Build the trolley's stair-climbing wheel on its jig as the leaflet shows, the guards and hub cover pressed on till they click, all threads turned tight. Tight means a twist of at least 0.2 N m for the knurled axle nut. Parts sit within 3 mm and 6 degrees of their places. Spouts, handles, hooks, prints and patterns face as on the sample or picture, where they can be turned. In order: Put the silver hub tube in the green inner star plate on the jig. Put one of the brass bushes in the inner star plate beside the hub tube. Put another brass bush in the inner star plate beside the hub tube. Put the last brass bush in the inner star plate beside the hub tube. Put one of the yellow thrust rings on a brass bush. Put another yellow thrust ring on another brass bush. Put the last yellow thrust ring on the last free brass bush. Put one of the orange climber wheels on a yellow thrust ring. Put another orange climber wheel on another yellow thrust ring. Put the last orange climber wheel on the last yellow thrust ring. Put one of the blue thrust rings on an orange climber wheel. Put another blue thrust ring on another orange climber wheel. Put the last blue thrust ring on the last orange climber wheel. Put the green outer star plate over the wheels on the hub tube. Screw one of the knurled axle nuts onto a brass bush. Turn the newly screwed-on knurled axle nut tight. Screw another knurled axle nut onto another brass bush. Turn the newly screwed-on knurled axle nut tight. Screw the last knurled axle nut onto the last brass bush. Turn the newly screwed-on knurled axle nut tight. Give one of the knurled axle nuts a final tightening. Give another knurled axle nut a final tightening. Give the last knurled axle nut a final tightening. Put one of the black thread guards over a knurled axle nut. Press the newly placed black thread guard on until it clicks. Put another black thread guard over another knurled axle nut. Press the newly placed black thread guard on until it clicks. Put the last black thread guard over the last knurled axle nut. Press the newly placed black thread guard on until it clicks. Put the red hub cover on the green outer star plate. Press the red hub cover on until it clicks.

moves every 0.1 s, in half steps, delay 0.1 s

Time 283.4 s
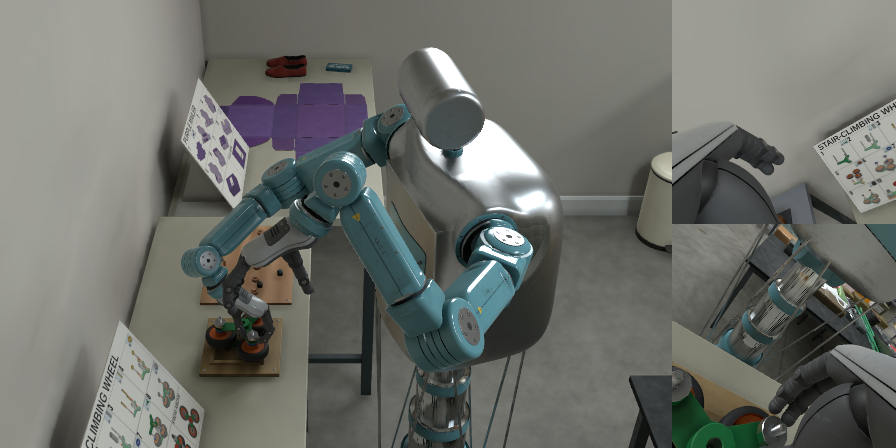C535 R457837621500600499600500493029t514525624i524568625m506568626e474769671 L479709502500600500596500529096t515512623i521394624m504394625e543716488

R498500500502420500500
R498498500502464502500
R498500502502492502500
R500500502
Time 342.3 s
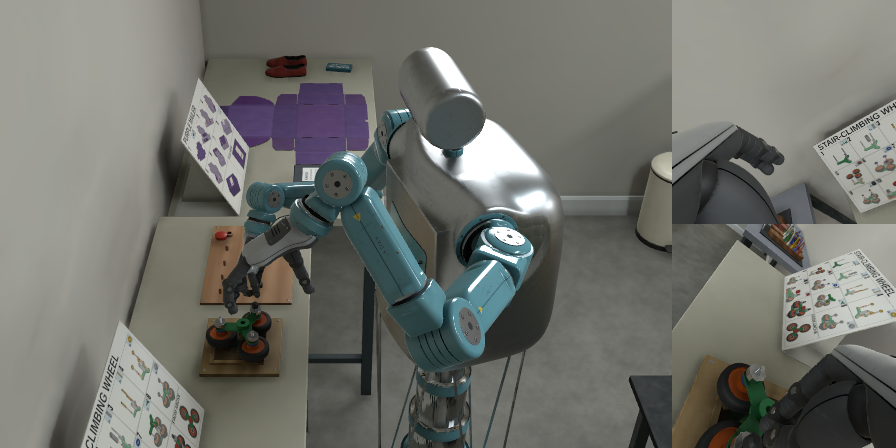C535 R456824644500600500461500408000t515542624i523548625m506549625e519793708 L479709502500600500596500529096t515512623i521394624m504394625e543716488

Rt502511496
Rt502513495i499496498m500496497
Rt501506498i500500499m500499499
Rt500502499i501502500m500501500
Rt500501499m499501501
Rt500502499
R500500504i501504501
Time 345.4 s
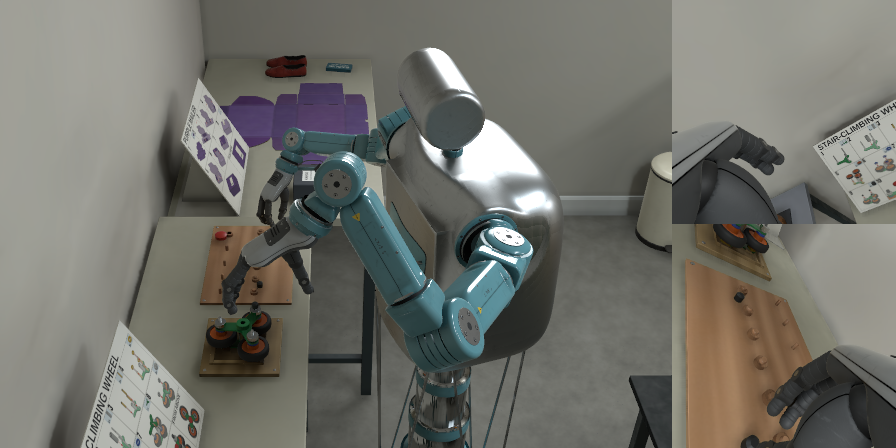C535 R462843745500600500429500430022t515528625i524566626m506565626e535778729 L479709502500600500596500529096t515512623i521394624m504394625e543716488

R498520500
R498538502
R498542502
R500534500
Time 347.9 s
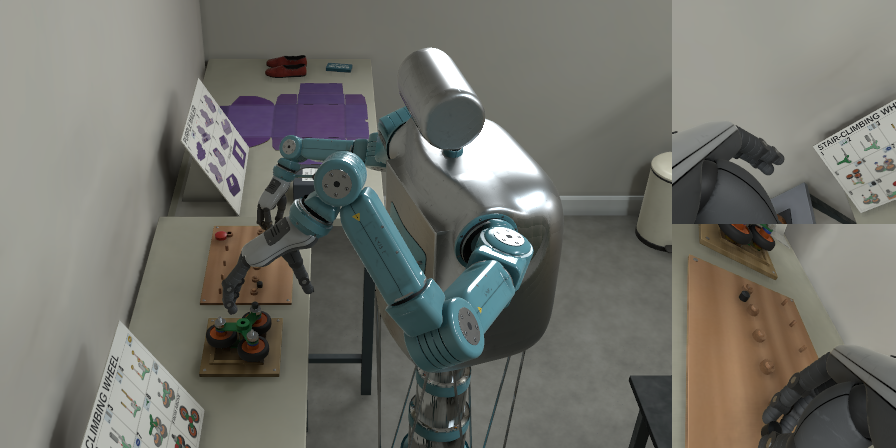C535 R460845737500600501431501428006t515534625i524556626m506555625e536780728 L479709502500600500596500529096t515512623i521394624m504394625e543716488

R479468402498494500500
R478470398498494500500
R478474398498494500500
R478476396498494500500
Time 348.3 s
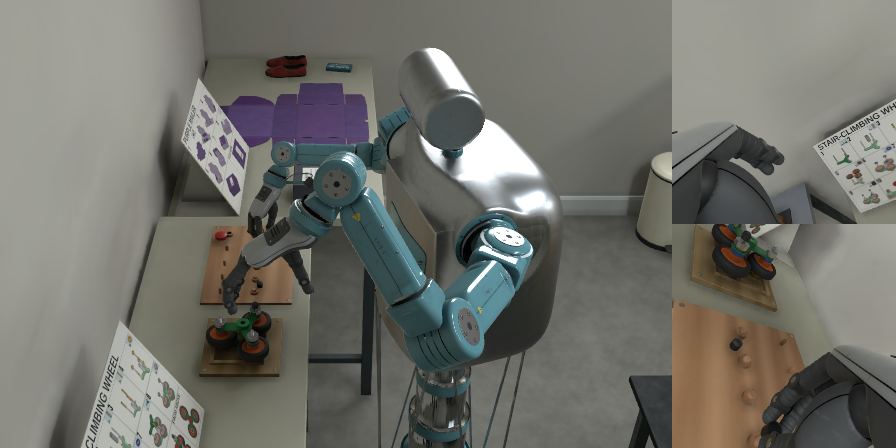C535 R455838716500600500434501425006t515534625i524556626m506555625e538782726 L479709502500600500596500529096t515512623i521394624m504394625e543716488

R476476396498492500500
R476478396500492500500
R476478398500494500500
R478480398498494500500
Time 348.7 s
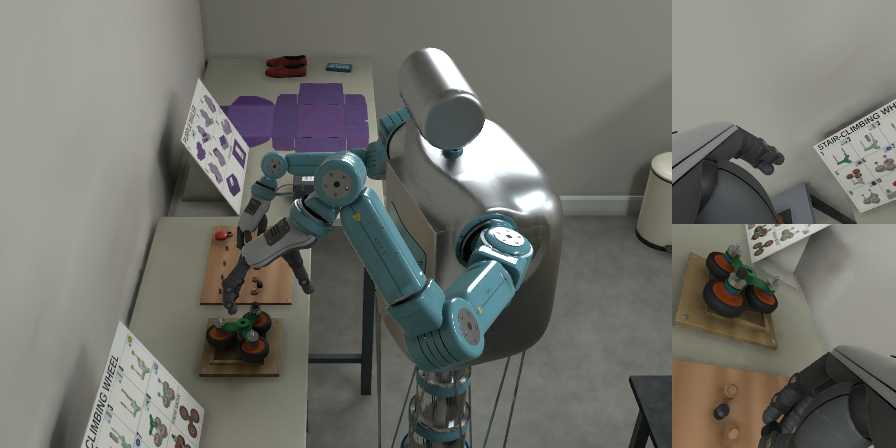C535 R450833694501600501438501422006t515534625i524556626m506555625e533784724 L479709502500600500596500529096t515512623i521394624m504394625e543716488

R478480396498494502500
R478482396498494502500
R476482396500494500500
R476484394500494500500
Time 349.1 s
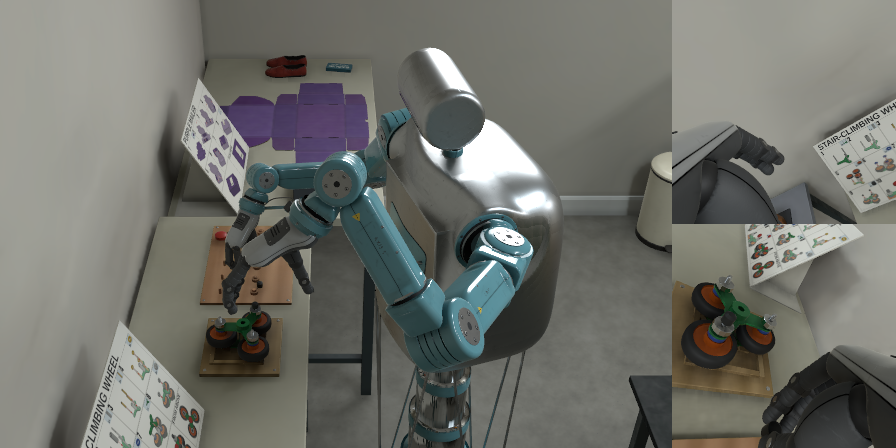C535 R445829671500600501441501419006t515534625i524556626m506555625e523788718 L479709502500600500596500529096t515512623i521394624m504394625e543716488

R476484394498494500500
R478486396498492500500
R478488398498492500500e450520434
R479490402500494500500e453518430
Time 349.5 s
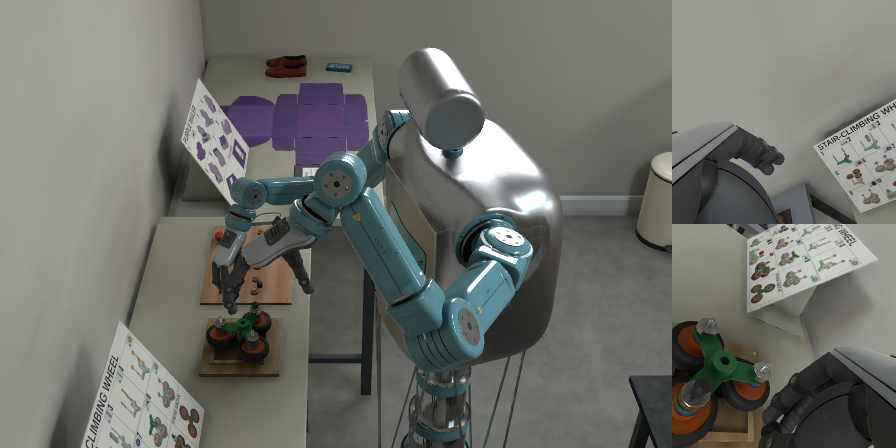C535 R440827649500600500446500416006t515534625i524556626m506555625e511792705 L479709502500600500596500529096t515512623i521394624m504394625e543716488

R482494411500494500500
R485502429500494500500
R492504455
R496502480498498502500
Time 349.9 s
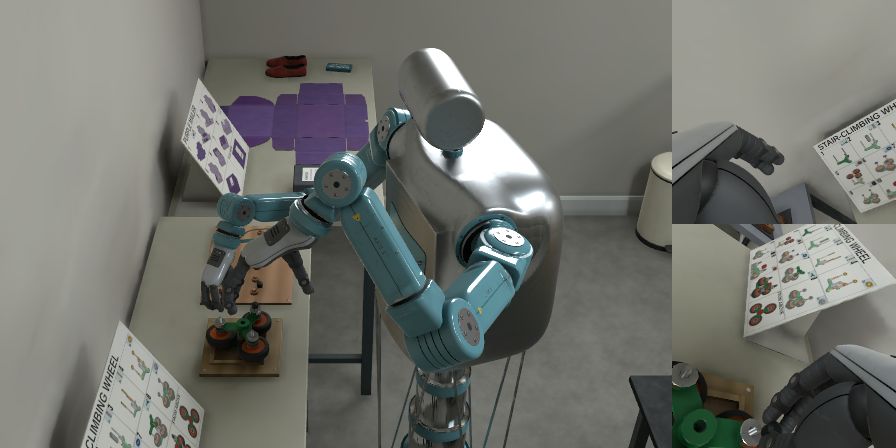C535 R437826633501600501449501414006t515534625i524556626m506555625e504794694 L479709502500600500596500529096t515512623i521394624m504394625e543716488

hold
hold
hold
R500510502498500500500
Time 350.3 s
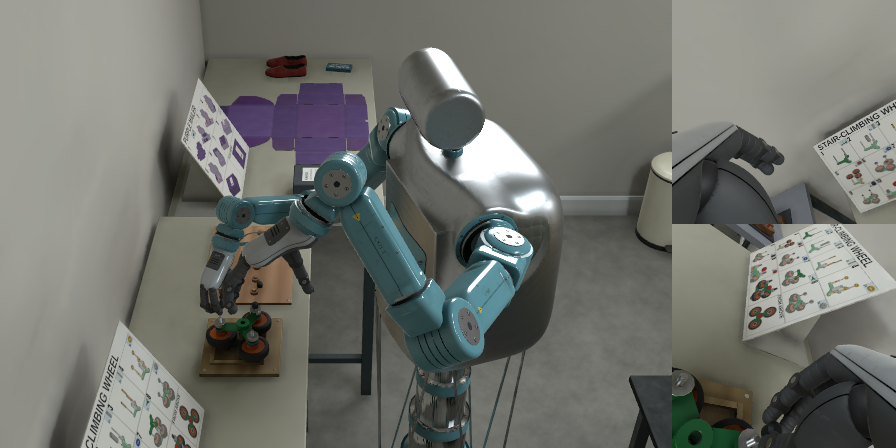C535 R437826633500600500449500414006t515534625i524556626m506555625e504794694 L479709502500600500596500529096t515512623i521394624m504394625e543716488

R500518502494500501500
R500522502
R500520500
R500518500
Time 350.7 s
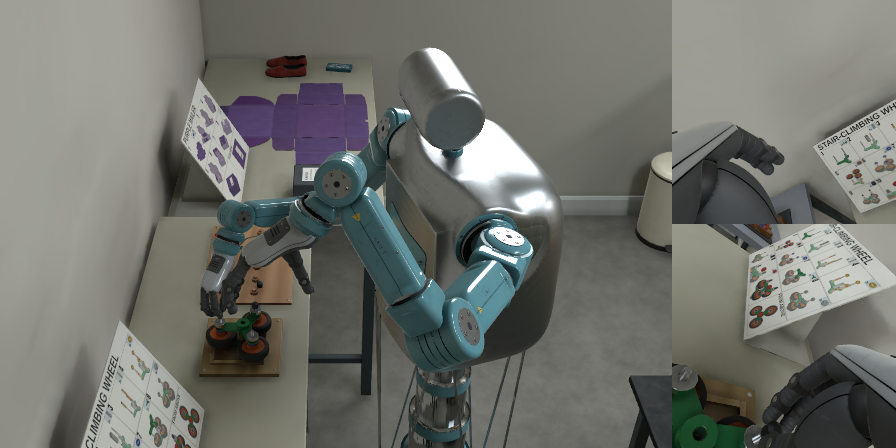C535 R437830633500600497449497414006t515534625i524556626m506555625e506795694 L479709502500600500596500529096t515512623i521394624m504394625e543716488

R500516500
R500510500
hold
hold
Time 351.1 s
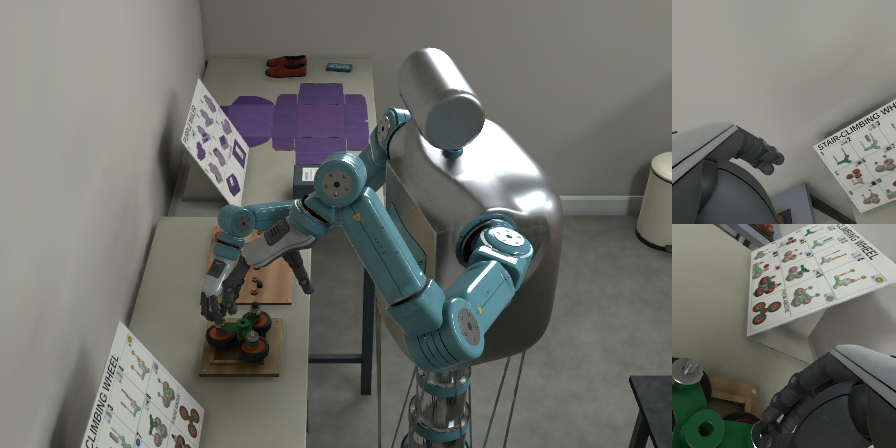C535 R437833633500600497449497414006t515534625i524556626m506555625e506795694 L479709502500600500596500529096t515512623i521394624m504394625e543716488

Rt501511497i498494498m500495498
Rt500504499i499498499m500498499
Rt500499500i500501500m500501500
Rt500499500i500501500m500501500
R500494500502500500500t500498500i500502500m500502500
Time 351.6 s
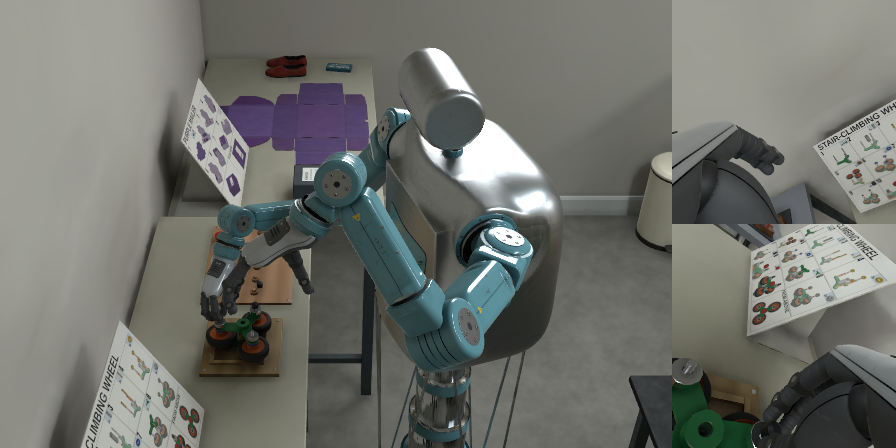C535 R437832633499600497449497414009t515533625i524558626m506557626e506795694 L479709502500600500596500529096t515512623i521394624m504394625e543716488

R500486500t500498500i500502500m500502500
R500480500504500500500t500495500i500507500m500507500
R500480500i500505500
R500488500502500500500t500499500
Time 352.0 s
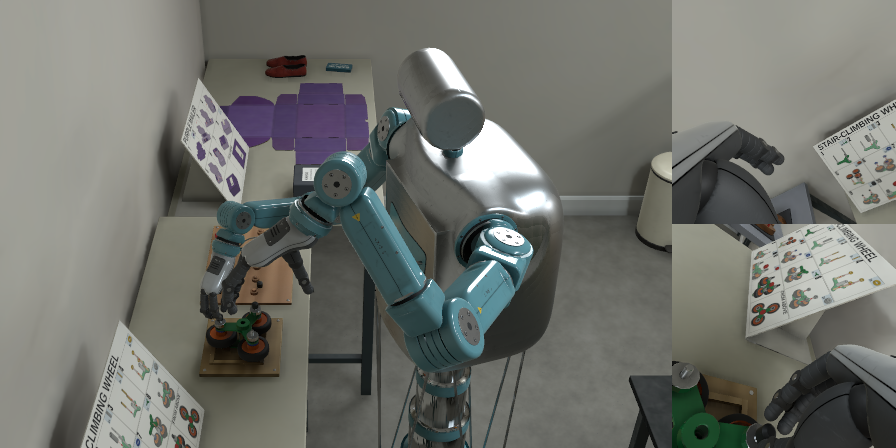C535 R437829633500600500449500414019t515529625i524563626m506562626e505794694 L479709502500600500596500529096t515512623i521394624m504394625e543716488

R500496500
Rt500502499
hold
Rt500505500i500495500m500496500
R500500498t500505500i500493499m500494499
Ri500493499m500494499
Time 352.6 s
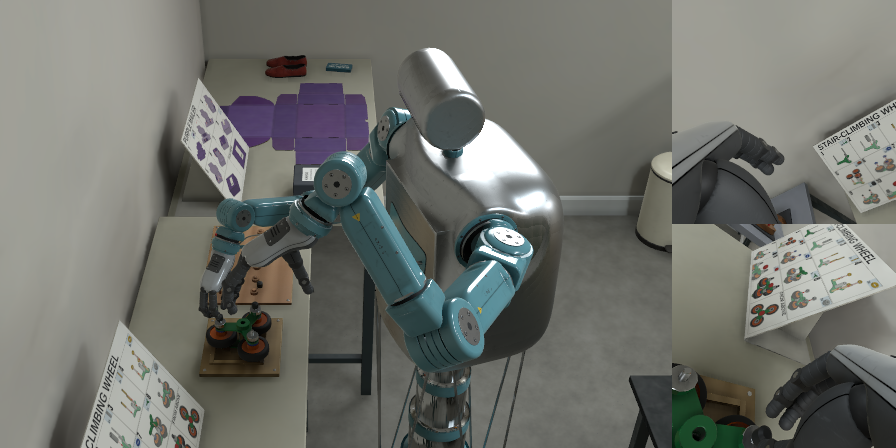C535 R437828633500600500449500414015t515532625i524562626m506562626e505794694 L479709502500600500596500529096t515512623i521394624m504394625e543716488

R500502498t500505500i499493500m500494500
Rt500505500m500495500
R500504500i500495500m500495500
R500506500t500505500i500496500m500495500
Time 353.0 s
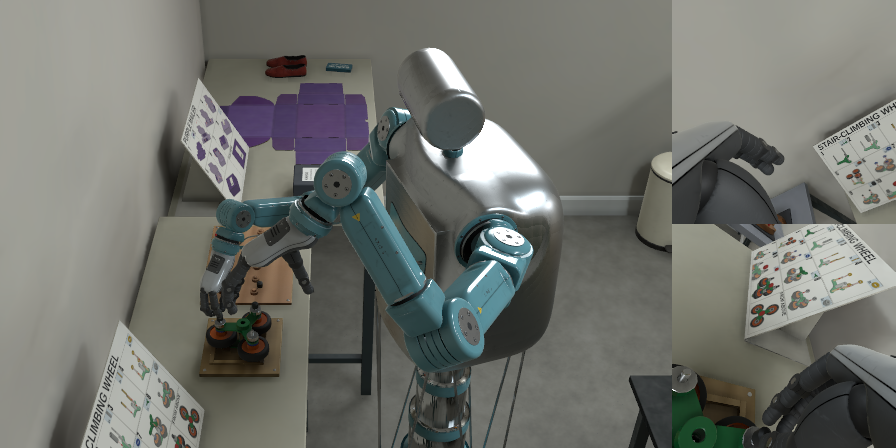C535 R437829633500600500449500414002t515537625i524554626m506555625e505794694 L479709502500600500596500529096t515512623i521394624m504394625e543716488

R500510500t500505500m500496500
R500512500t500505499i499496499m500498499
R502516500t501515494i498492496m499493496
R502520500t502523490i497489495m499490495
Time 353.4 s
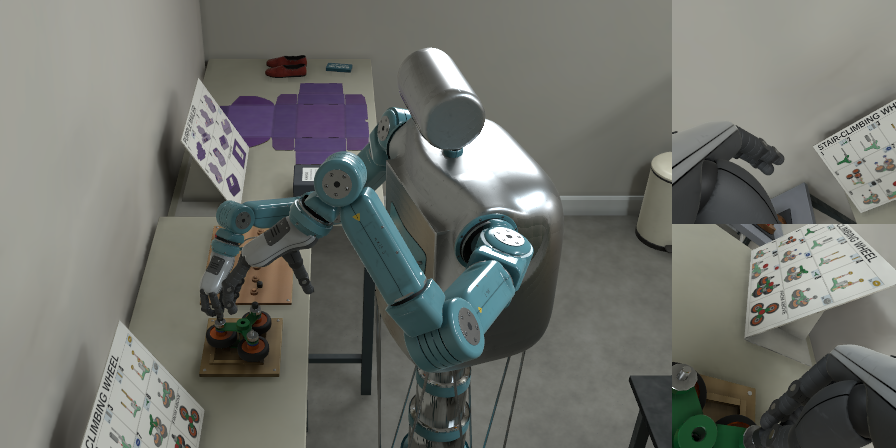C535 R436830633499600500449499414000t515541625i524551626m506551625e505795694 L479709502500600500596500529096t515512623i521394624m504394625e543716488

R502524500t504532483i495485492m498486492
R502524500i495483492
R502524500i494484493
R502522498t504529485i493487494m498489494
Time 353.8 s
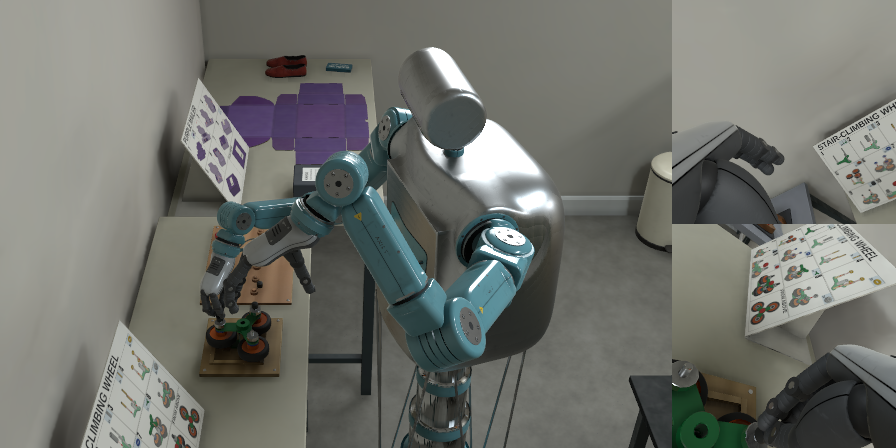C535 R437830633499600499449499414000t515544623i525548625m507547623e505795694 L479708503500600500596500529096t515512623i521394624m504394625e543716488

R498512498502500498500i494485493
R496498498
R498482498
R498466496t504526486i494488494
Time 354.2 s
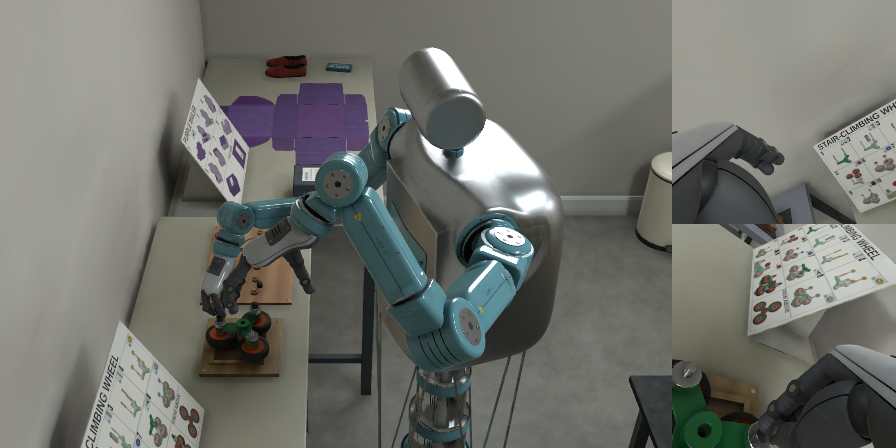C535 R437830633501600500449501414000t516547622i525547625m505545622e504794694 L479709502500600500596500529096t515512623i521394624m504394625e543716488

R500464498t501507498i497498499m501499500
R500472500
R500486502t502517492i496492496m500494497
Rt501514494i496491496m499496498
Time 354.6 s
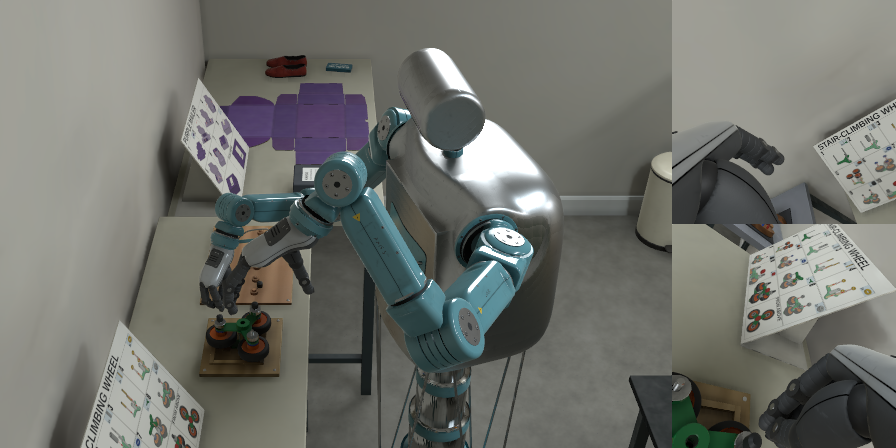C535 R437823633500600500449500414000t516547623i525551626m506546623e503793695 L479709502500600500596500529096t515512623i521394624m504394625e543716488

Rt500512494i497491496m499497498
Rt501513494i496491496m499496498
Rt501514494
Rt500509496i498494498m500498499
Rt499502499i499497499m500501501
Rt498496500i500499500m500504502
Rt498496500
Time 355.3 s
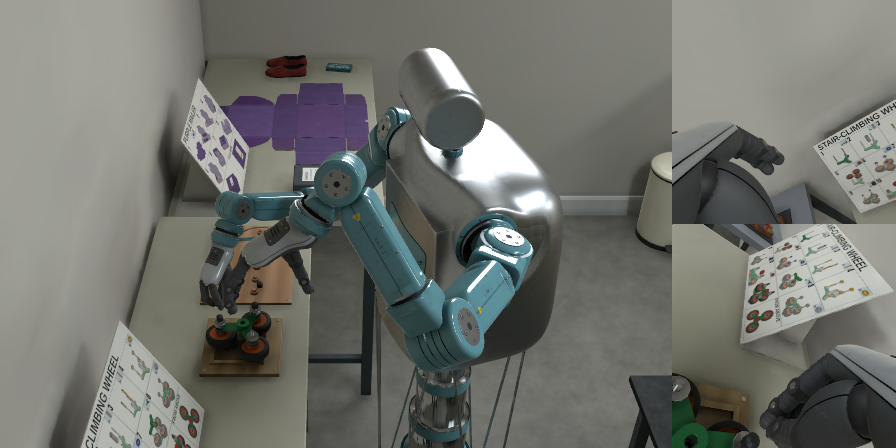C535 R437823633500600500449500414000t516547623i525551626m505547623e503793695 L479709502500600500596500529096t515512623i521394624m504394625e543716488

Ri500499500m499503502
Rt499498500
R503502506500490500500t499496500i500501500m499505502
R505504516500474500500t499489501i502509502m499511503
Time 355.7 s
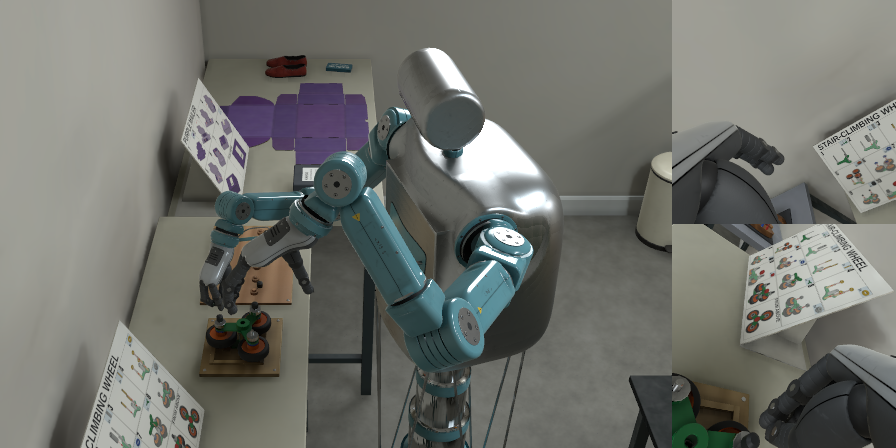C535 R437823633500600500450500413000t516546622i525551626m505547624e503793695 L479709502500600500596500529096t515512623i521394624m504394625e543716488

R506506526500466500500t499482501i501514501m500518502
R509508531500462500500t499483501i501516501m500516501
R512510537500462500500i500511499m501510500
R514512541500462500500t500496501i499505499e498488516
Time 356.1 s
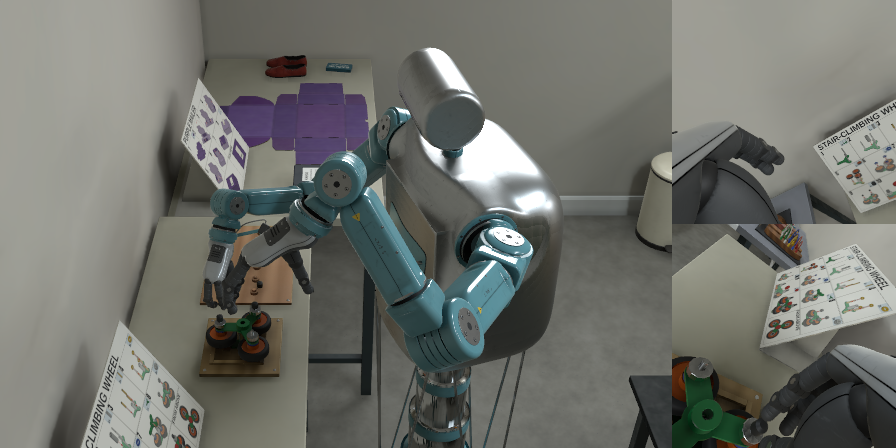C535 R439825639500600500473500404020t514529623i526564627m504565626e501789700 L479709502500600500596500529096t515512623i521394624m504394625e543716488

R514512543500462500500i499501499
R514514547500462498500m501500499
R515514549500462498500
R515514549500462500500i499500500
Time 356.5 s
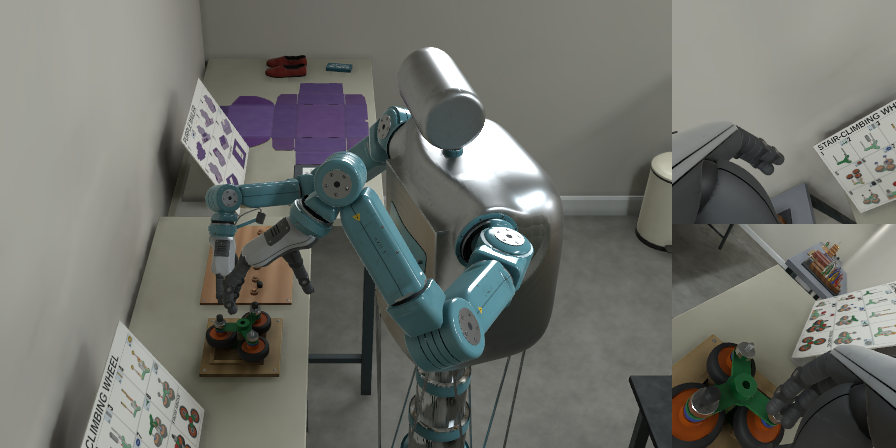C535 R442827648500600500501500400025t514527624i525566626m505567626e501786704 L479709502500600500596500529096t515512623i521394624m504394625e543716488

R515514549500462500500t500501500
R514514547500462500500t501501500i499499499m501499500
R514514547502462500500
R517516549502462500500
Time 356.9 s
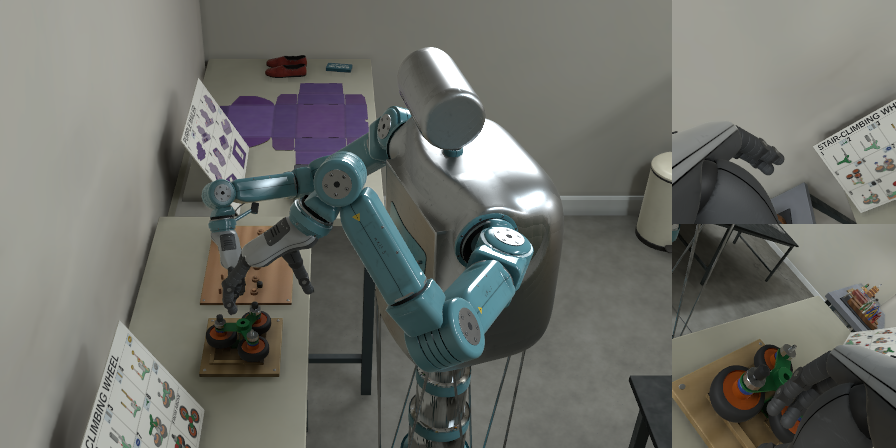C535 R445830657500600499525499403024t515527624i524566626m506566625e500784706 L479709502500600500596500529096t515512623i521394624m504394625e543716488

R517516549500462500500
R514516547500462500500
R514514547500462500500
R516516547502462500500
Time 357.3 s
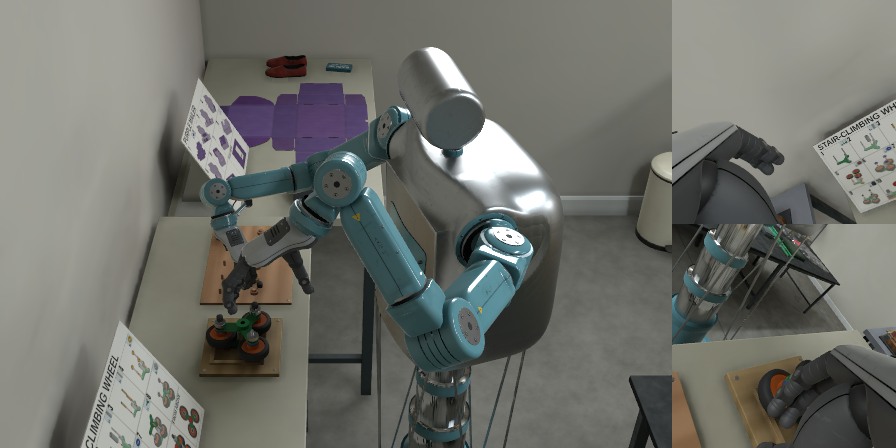C535 R448834669500600500554500416023t515527624i524565625m507566625e498781709 L479709502500600500596500529096t515512623i521394624m504394625e543716488

R514516547502462500500
R514516547500462500500
R514516545500462500500e489482511
R512518541500462500500e489482509
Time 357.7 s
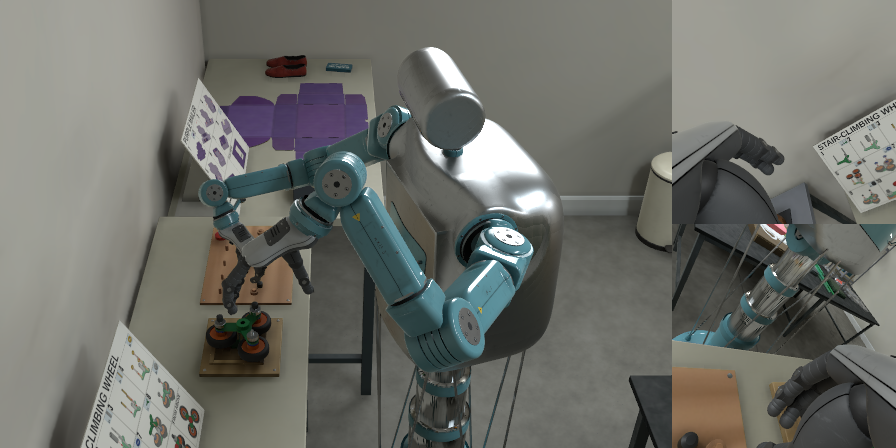C535 R452837679500600499576500435023t515527624i524565625m507566625e496778711 L479709502500600500596500529096t515512623i521394624m504394625e543716488

R512516537500462500500e488486505
R511516529500462500500e488486503
R508516525502462500500e486486499
R506516520502464500500
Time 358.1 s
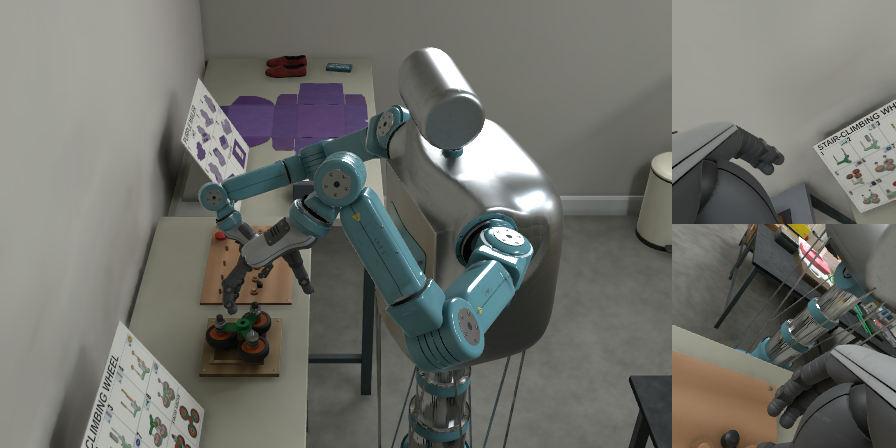C535 R454841686500600499591500459023t515527624i524565625m507566625e494775711 L479709502500600500596500529096t515512623i521394624m504394625e543716488

R503512512500472500500
hold
hold
R500502500
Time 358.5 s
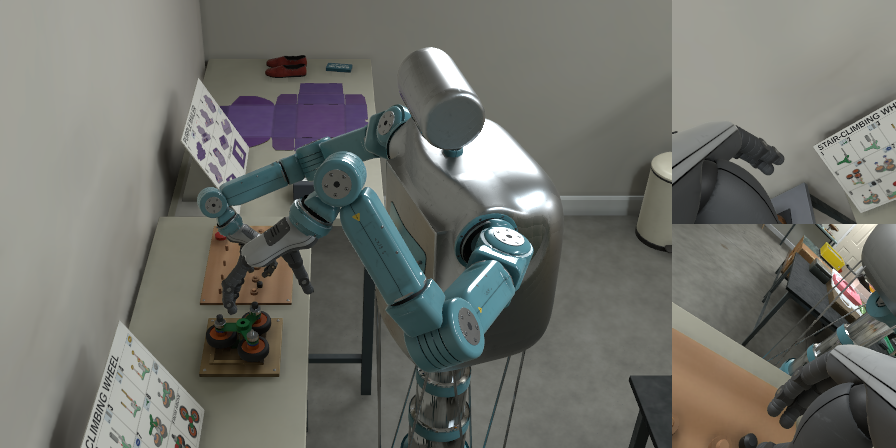C535 R455843688500600499596500474023t515527624i524565625m507566625e493775710 L479709502500600500596500529096t515512623i521394624m504394625e543716488

R500520500
R500536500502500500500
R502540500
R500536500
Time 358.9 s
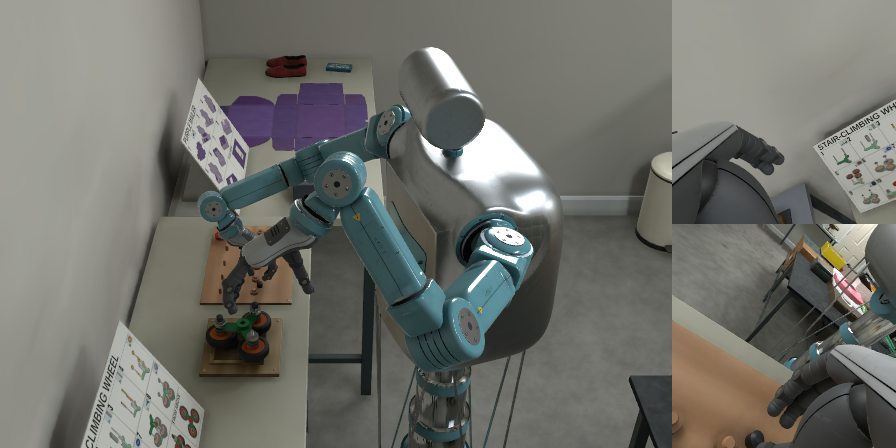C535 R455848688500600500596500474023t515527624i524565625m507566625e492777707 L479709502500600500596500529096t515512623i521394624m504394625e543716488

R500528500
R500518500
R500510500
hold
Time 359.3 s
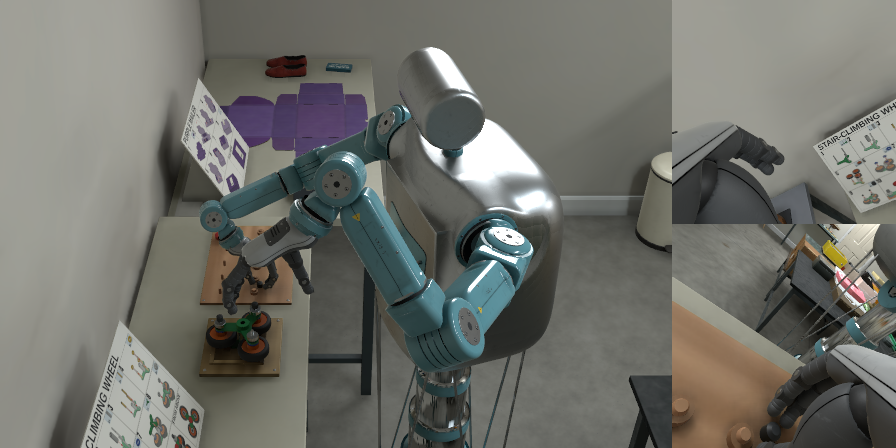C535 R455853688500600500596500474023t515527624i524565625m507566625e492778705 L479709502500600500596500529096t515512623i521394624m504394625e543716488

hold
Rt499502500i500499500m500497500
Rt499504500i500496500m500495500
hold
Rt500504500i500496500m500495500
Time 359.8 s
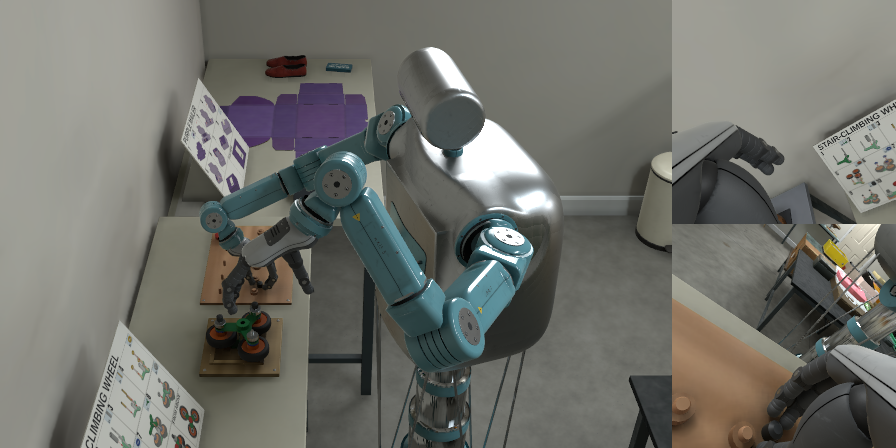C535 R455853688500600500596500474018t515529624i524563625m507562625e492778705 L479709502500600500596500529096t515512623i521394624m504394625e543716488

Rt500505500i500496500m500495500
Ri500496500m500495500
Rt500505500i500496500m500495500
Ri500496500m500495500
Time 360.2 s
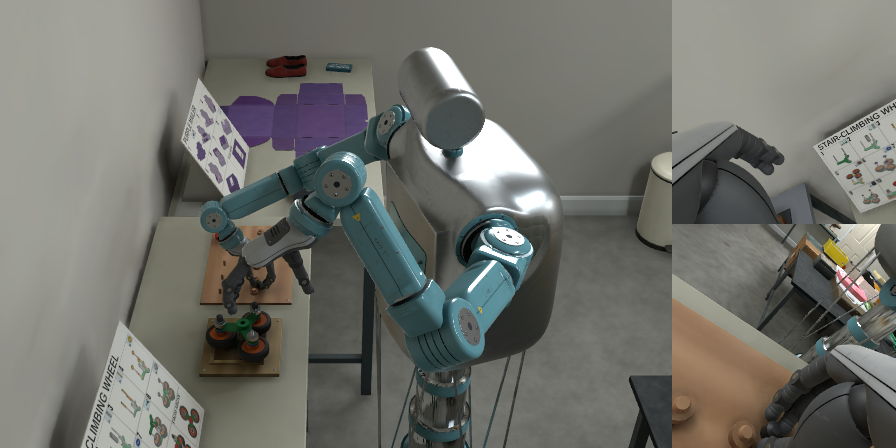C535 R455853688500600501596500474011t515532625i524559625m507557626e492778705 L479709502500600500596500529096t515512623i521394624m504394625e543716488

Rt500501499m500500499
Rt500507498i499499499m499498498
Rt501512496i499497498m499496497
Rt501516495i499496498m499494497
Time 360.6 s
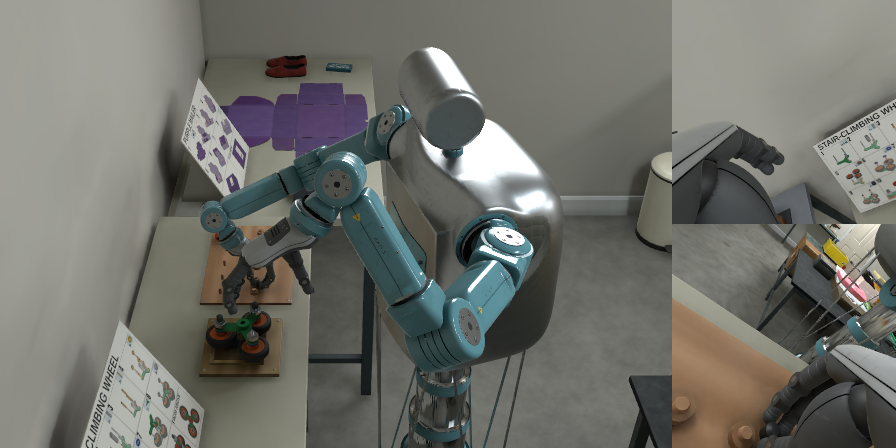C535 R455853688500600501596500474009t515532625i524557625m506556625e492778705 L479709502500600500596500529096t515512623i521394624m504394625e543716488

R500500500i499495498
R500486500t501513496i499494498
R500470498500502500500
R501454490500508500500t501511497i498493498
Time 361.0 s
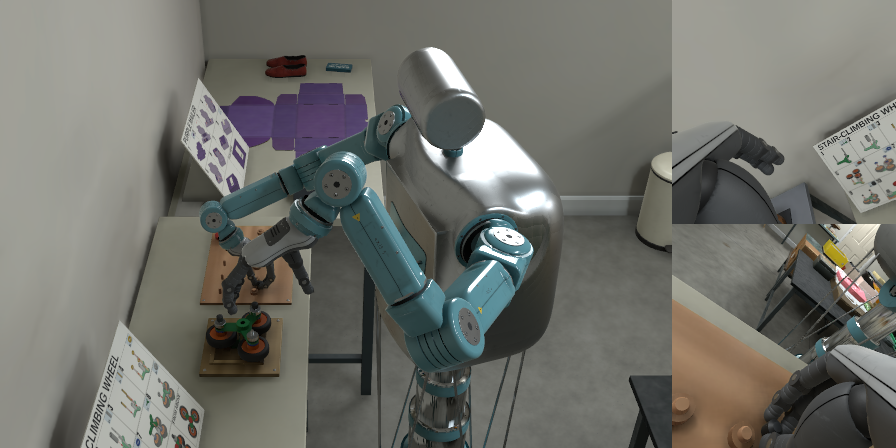C535 R455851688500600500596500473006t515535624i524558625m506555625e492777707 L479709502500600500596500529096t515512623i521394624m504394625e543716488

R502442476500514500500
R502434454500516500500e498478522
R502434434498518498500e491480513
R500442420498518498500e488490497
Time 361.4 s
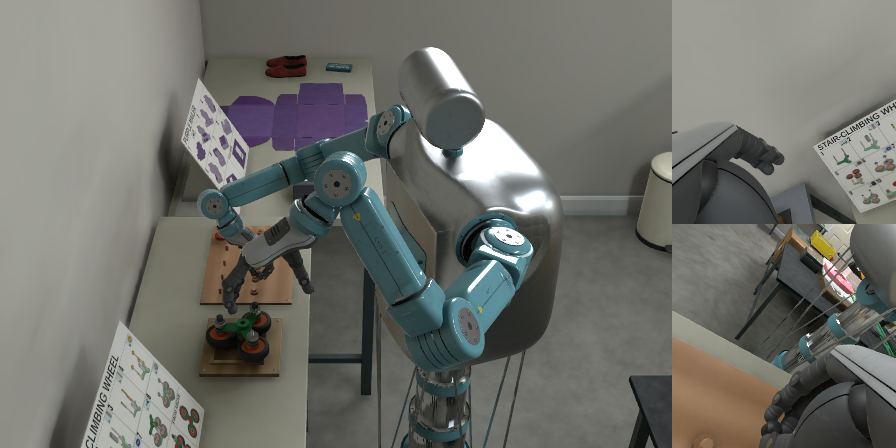C535 R455839681499600501593501464006t515535624i523558625m506555625e493773711 L479709502500600500596500529096t515512623i521394624m504394625e543716488

R501450409500518500500e483492488
R501458405500518500500e480496480
R503462403498518500500
R503468401498518500500
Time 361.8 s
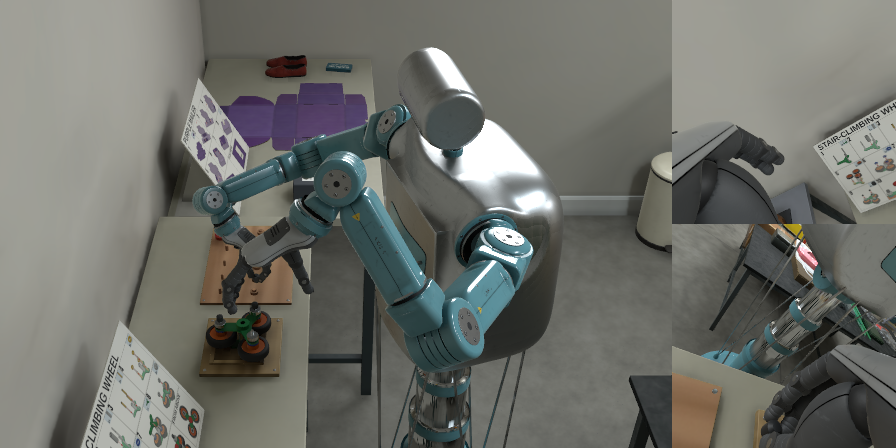C535 R455828662500600501588501452006t515535624i523558625m506555624e489773707 L479709502500600500596500529096t515512623i521394624m504394625e543716488

R503472401500518498500
R503478399500518498500
R503486399500518500500
R503494403498518500500
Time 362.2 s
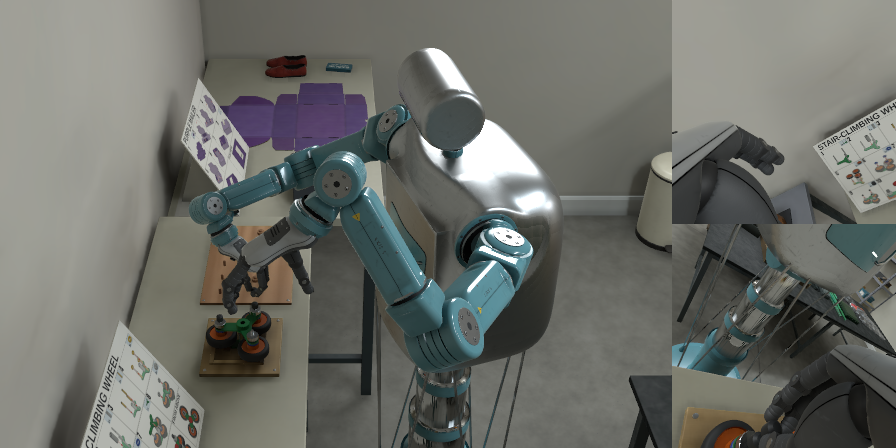C535 R456823640500600501581500441006t515535624i523558625m506555624e485776696 L479709502500600500596500529096t515512623i521394624m504394625e543716488

R502502411498518500500
R502516432498518500500
R500526454500516502500
R502522478500510502500
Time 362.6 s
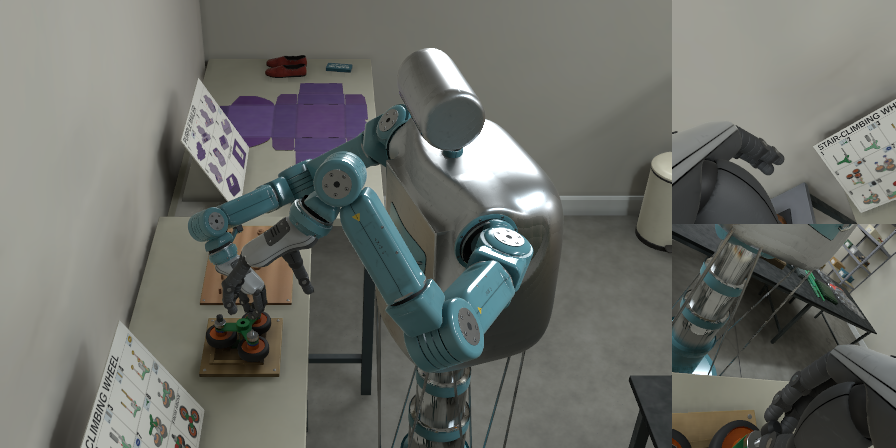C535 R456824624501600500573500432006t515535624i523558625m506555624e484779689 L479709502500600500596500529096t515512623i521394624m504394625e543716488

hold
Ri499492497m500496499
hold
R498502500500500498500
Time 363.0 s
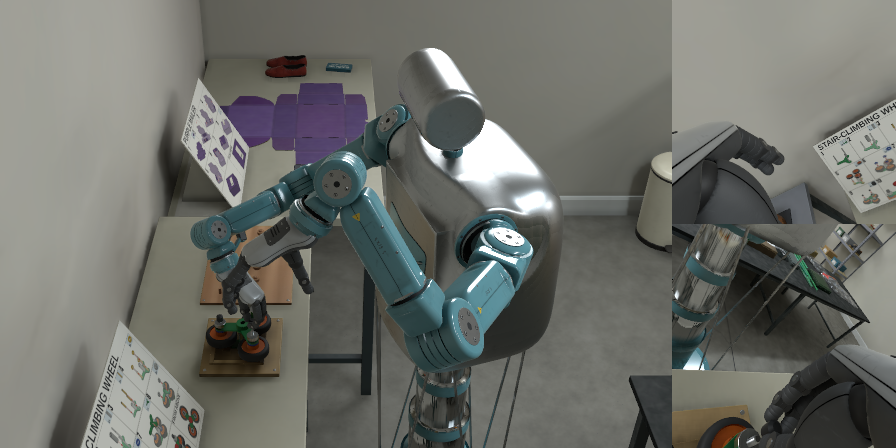C535 R456826622500600500570501429006t515535624i524558625m506555625e484780687 L479709502500600500596500529096t515512623i521394624m504394625e543716488

R496510500501500492500
R496518498501500488500
R498522498501500490500
R500520500
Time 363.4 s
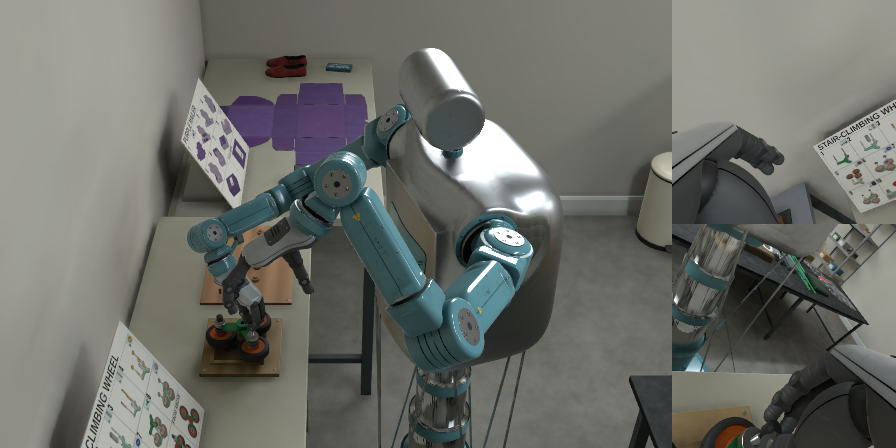C535 R456829621506600501570496429006t515535624i524558625m506555625e484780684 L479709502500600500596500529096t515512623i521394624m504394625e543716488

R500518500
R500516500
R500510500
hold
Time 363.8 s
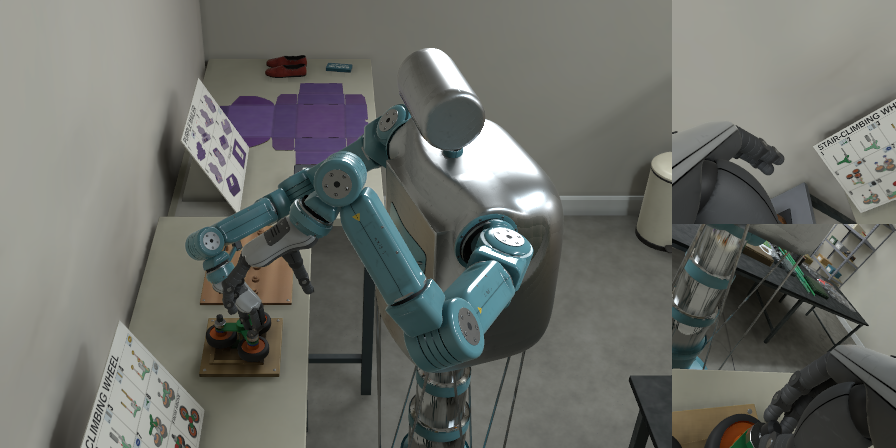C535 R456833621507600501570496429006t515535624i524558625m506555625e484781683 L479709502500600500596500529096t515512623i521394624m504394625e543716488

hold
Rt500506498i499496499m500498499
Rt501500500i500500501m500501500
Rt500499500i500501500
